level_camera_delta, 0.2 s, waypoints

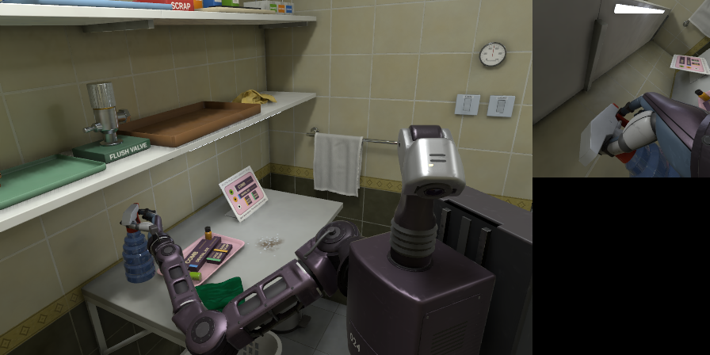R -399 470 909, -95 -14 28, 30 -9 95, 58, tips 22 8 107, 21 67 109, 8 90 104, -15 92 101, -17 39 87. Base. Camera 1564, -2 37 93, 100 4 0

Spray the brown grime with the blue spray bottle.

R496559497500499500484t500517500i498485499m500500500r500497501l493510504 B500500500
